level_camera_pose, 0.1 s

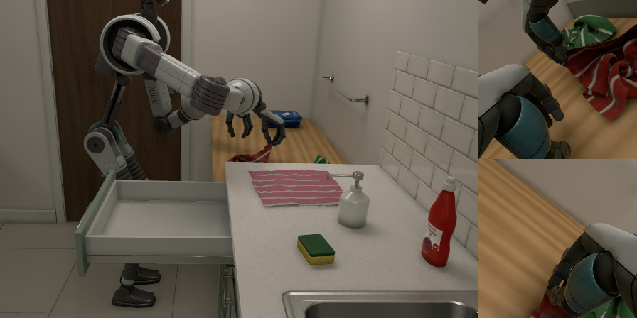R 179 603 1982, -1 100 0, 99 1 14, 0, tips 22 52 152, 30 70 154, 6 69 153. L 27 606 2093, 6 100 -2, -96 6 27, 34, tips 21 -31 153, 30 -85 154, 6 -85 154. Base. Camera 1503, 2 33 94, 100 -5 0
R545651746499600500599501514000t500500500i500500500m500500500 L507652773506600498404506527034t500500500i500500500m500500500 B500500500

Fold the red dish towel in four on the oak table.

R548651747498600499599502511000t500506498i500494498m500499500 L507653768506600498404506526034
